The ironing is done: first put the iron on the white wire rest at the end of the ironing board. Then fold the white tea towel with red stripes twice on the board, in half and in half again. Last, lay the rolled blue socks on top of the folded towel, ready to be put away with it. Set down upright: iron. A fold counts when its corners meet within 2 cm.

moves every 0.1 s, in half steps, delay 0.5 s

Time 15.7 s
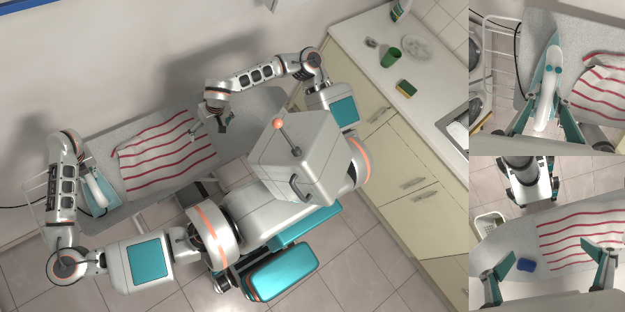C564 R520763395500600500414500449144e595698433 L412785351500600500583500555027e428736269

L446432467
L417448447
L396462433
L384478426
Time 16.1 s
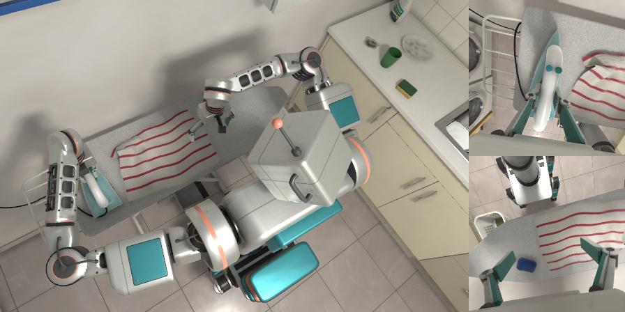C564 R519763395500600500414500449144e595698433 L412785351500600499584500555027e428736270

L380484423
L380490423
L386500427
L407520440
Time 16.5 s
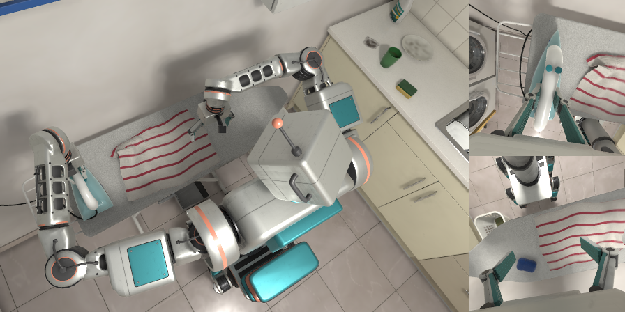C564 R520763395500600500414500449144e595698433 L399777342501600499584500555027e428733267

L434542456
L464558474
L484562488
L495552496
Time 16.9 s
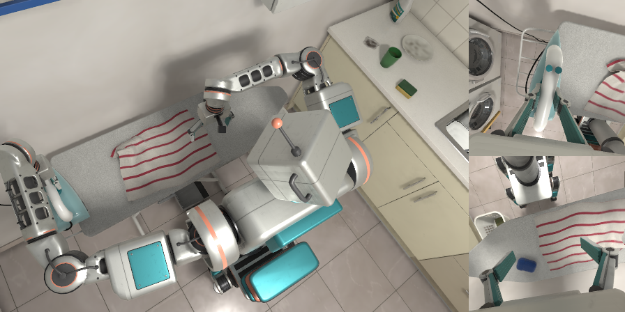C564 R519763395500600500414500449144e595698433 L380777330501600500584499555027e429732265

L502536499
L503516501
hold
hold
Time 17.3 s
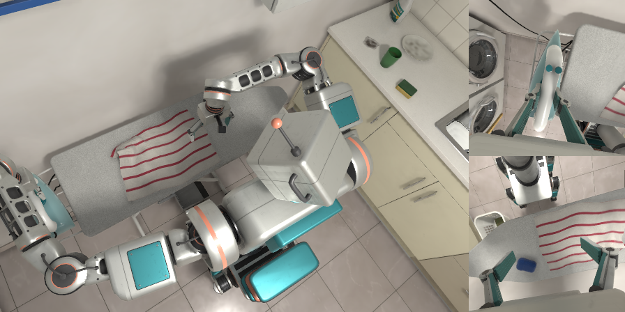C564 R519763395500600500414500449144e595698433 L373786326500600500583500555027e429734264

hold
hold
hold
L500510500501500497517
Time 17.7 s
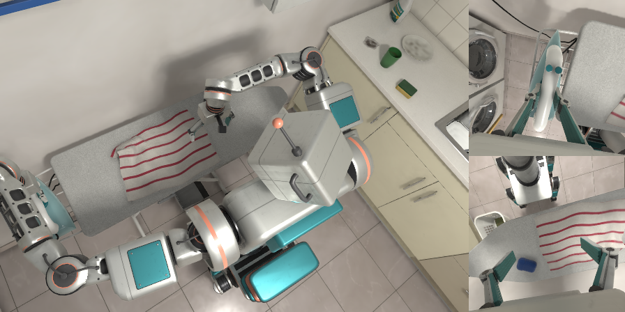C564 R520763395500600500414500449144e595698433 L373789326499600500583501555027e429735264

L500504500501500497540
L500502500501500497540
L499496498502500499540
L499474498500500500524
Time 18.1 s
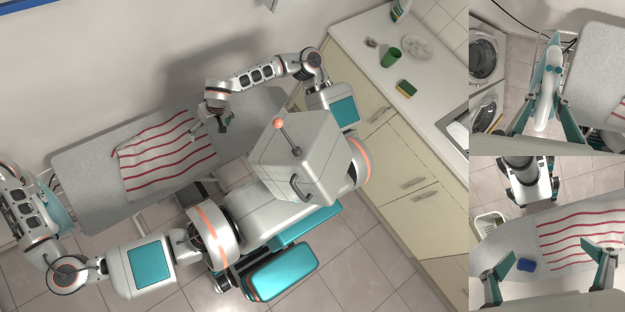C564 R520763395500600500414500449144e595698433 L373789326499600500583501555027e429735264

L502452499
L506424506500502500497
L513410516500506500477
L536422542500518500500
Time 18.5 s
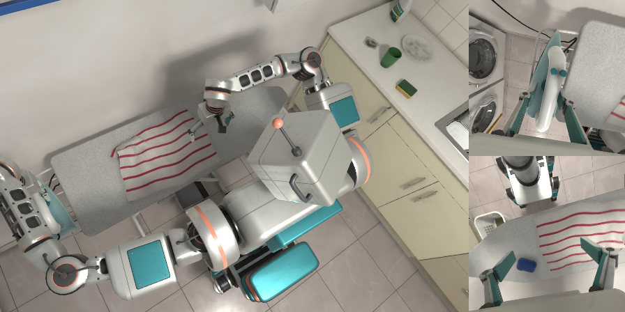C564 R520763395500600500414500449144e595698433 L373789326500600500583500555070e429735264

R500502500500502500500 L561448572500532500460
R498508505500510500500 L581478597500544500472
R495516512500522500493 L589496609499548498480
R491528518500538500500 L591506612499548498500
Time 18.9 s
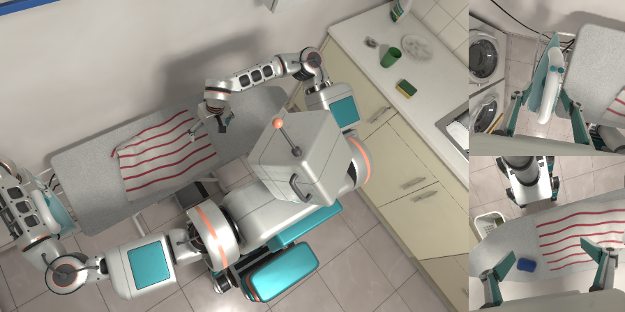C564 R520763395500600500414500449144e595698433 L374780327500600500584500554070e429733265

R490540524500552500488 L594514613499548498487
R486550530500564500500 L593524611500546500500
R487554534500570500495 L592534610500544500500
R485556535500574500500 L589544609502542499500
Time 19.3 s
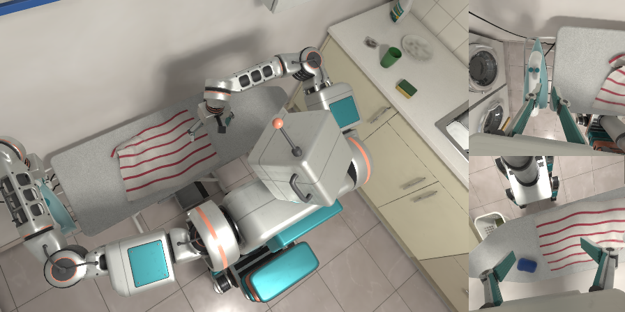C564 R519765396500600500411500455144e595698433 L386773342500600500594500534009e427732271

R485556535501576502496 L588552605502540499500
R485558535501576502500 L587556603501538497500
R485556535501576502495 L586562602501538497500
R485556535500574500500 L581566597502536499500
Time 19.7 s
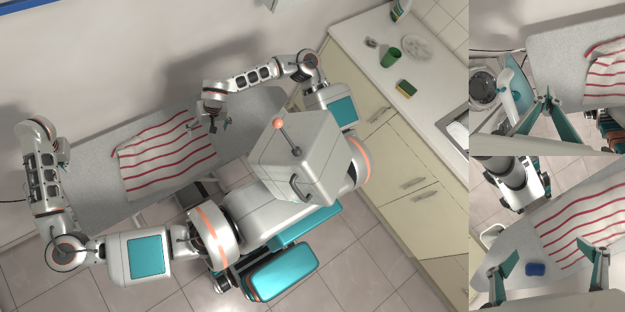C564 R517772401501600500401501488126e594703434 L401777359499600499600501509000e426733281

R484556533500574500497e491550509 L575574589502532499500
R484558533500574500500e493554508 L555584566502522499500
R486556533500574500497 L532594539502514499500
R486554533501572502500 L514592518
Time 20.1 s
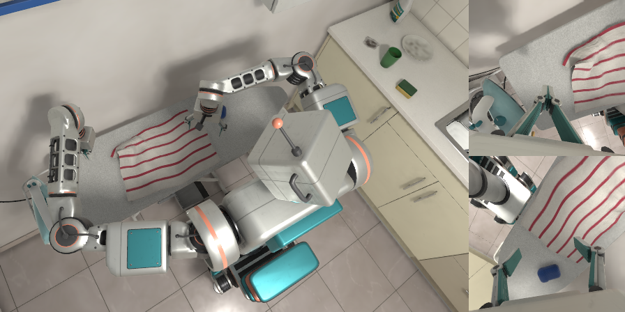C564 R515781406500600500404500529117e594710437 L414786376500600499599500488000e425736293

R486550530503568501500 L506582506
R488542524503556501500 L503564501
R492532520500542500500 L500546500
R495518512500524500500 L499528498
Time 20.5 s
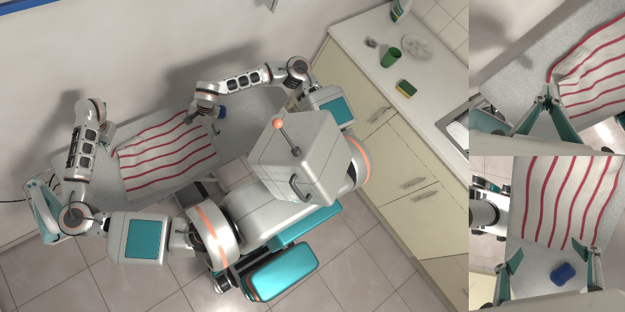C564 R512790412500600499424501565111e592718438 L423800386500600499597500475000e427743303

hold
hold
hold
hold
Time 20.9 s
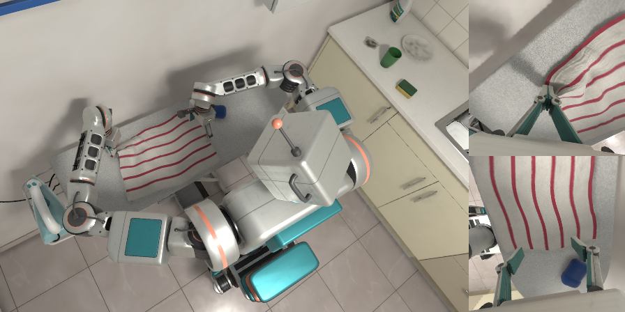C564 R511796415500600500445500584111e592724438 L423809387500600500597500475000e427749303

L500502500
L500506500
L500510500
L500514500
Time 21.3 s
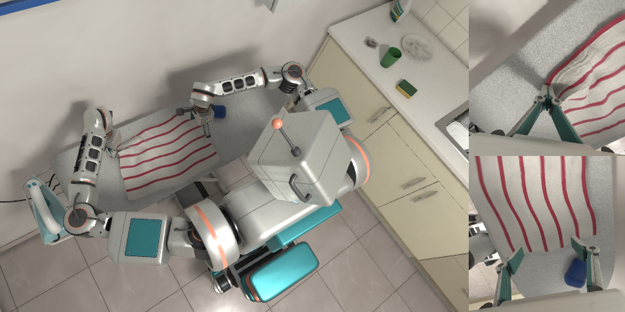C564 R511797416500600500449500586111e591725438 L423811387500600500597500475000e427749302

L500500500
hold
hold
hold
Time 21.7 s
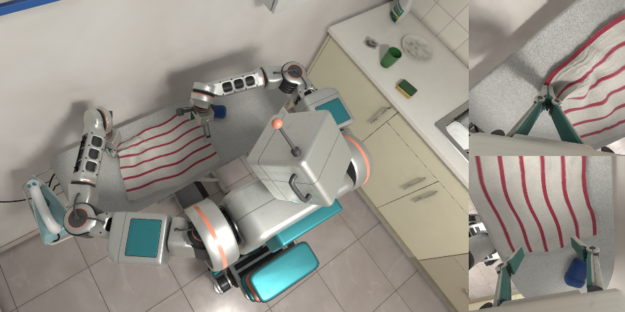C564 R511797416500600500449500586111e591725438 L423811386500600500597500475000e427750302

hold
hold
L498502501
L496504505498506501500
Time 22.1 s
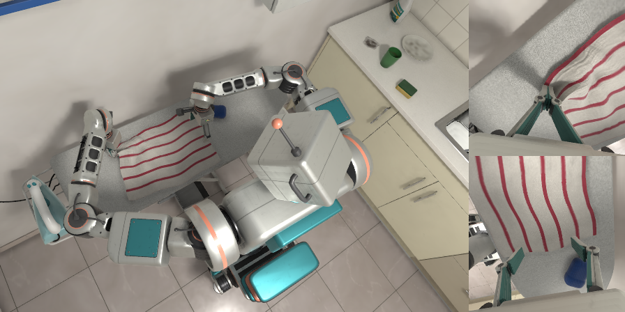C564 R511797416500600500449500586111e591725438 L423811386500600500597500475000e427750302

L490506510498514501500
L481506519498528501500
L473506526500540500500
L465506532500550500500
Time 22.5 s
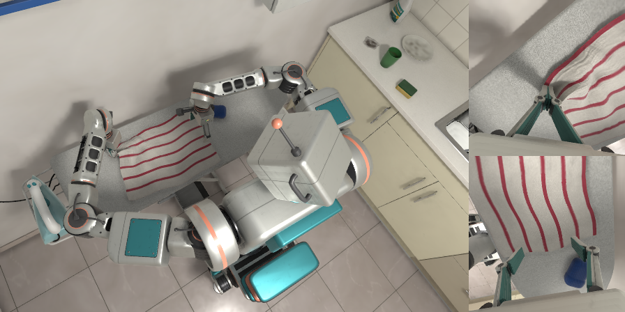C564 R511797416500600500449500586111e591725438 L423811386500600500597500475000e427750302

L464506535500556500500
L462506536501558502500
L461506537501560502500
L461506534501558502500
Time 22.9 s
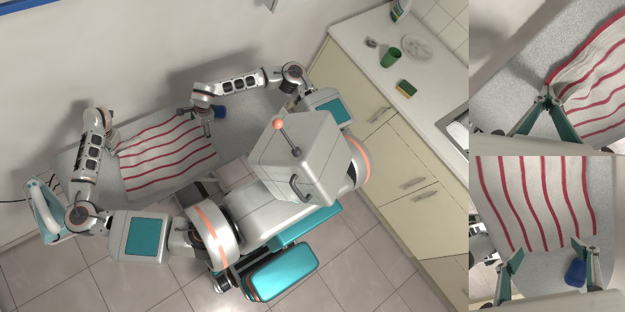C564 R511797416500600500449500586111e591725438 L421811389500600499593500464000e428749305

L465504532500554500500
L473496526501540502500
L482482517501528502519
L496456500
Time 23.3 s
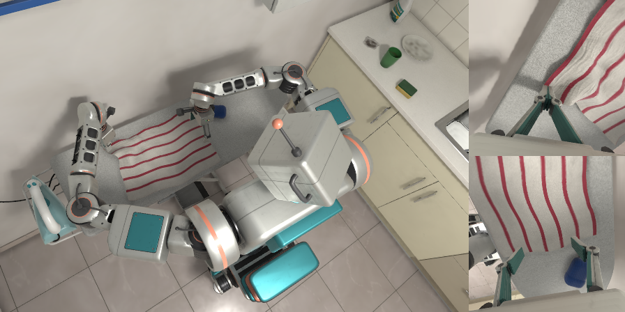C564 R511797416500600500449500586111e591725438 L415811394500600499575500434000e429746311

L512430484500508500540
L540430461500506500530
L567446439500508500540
L589472424500510500500
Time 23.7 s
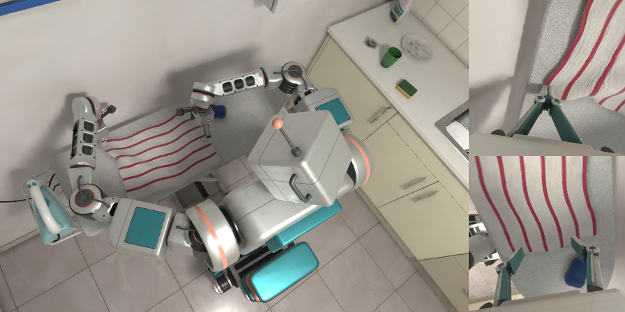C564 R510797416500600500449500586111e591725438 L411811398500600499560499420000e430744316

L601488417500512500537
L604498415499512498500e489508415
L600504420499512498521e494514429
L582504432498510496500
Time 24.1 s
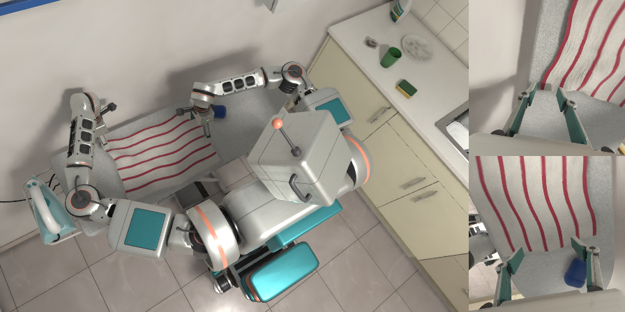C564 R511797416500600500449500586111e591725438 L417800392499600500556500417074e428740310

L561504449498508496500
L538502469
L519502485
hold
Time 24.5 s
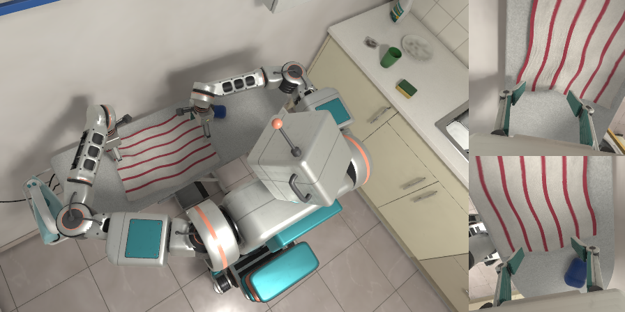C564 R511797416500600500449500586111e591725438 L431799381499600500551501414110e426740296

hold
hold
R502516499 L499512498500502500500
R503534501500502500500 L496526497
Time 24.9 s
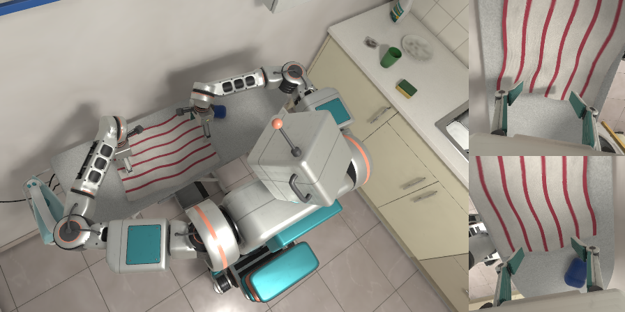C564 R511797416500600500449500586111e591725438 L439800374500600500548500412110e426741291

R505558502500504500500 L492544493
R505572502 L490556494500502500500
R507570501500504500500 L490556494500502500500
R504560500 L495552496
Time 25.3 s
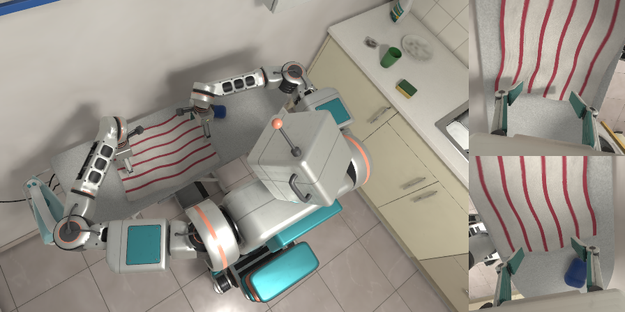C564 R511798416500600500449500586111e591725438 L439801374500600500548500412110e426741291

R503544501 L496542497
R500534500 L499534498
R500522500 L500522500
hold
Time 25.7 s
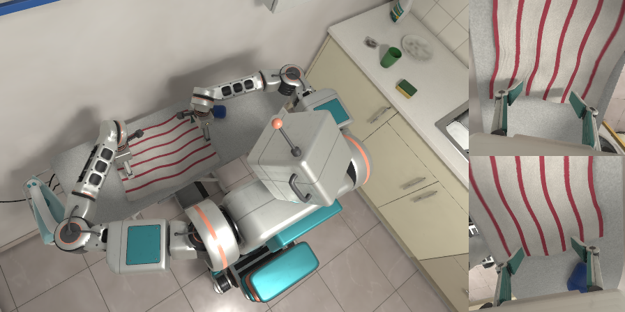C564 R511809416500600500451500587111e592731439 L438809373500600500547500411110e426744290

R500512500500500500497
R500512500500500500508
L500514500
hold
